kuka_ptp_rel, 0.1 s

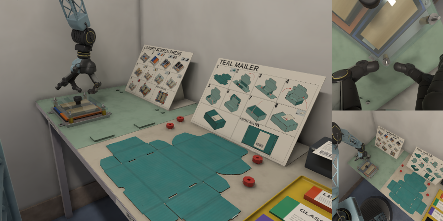R joints 31 60 0 96 15 25 -108, 655 -326 64, 5 10 -99, 45 89 11, 33, tips 0 -32 158, 30 125 157, 0 24 160, -30 125 157. Torso joints 688. Base. Camera -603 -370 435, 89 -28 -37, -29 -96 1

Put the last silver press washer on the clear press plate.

PTP_REL {A1 -1.30, A2 -0.29, A3 -1.86, A4 0.05, A5 3.41, A6 0.15, A7 6.98}
GRIP(28.3)
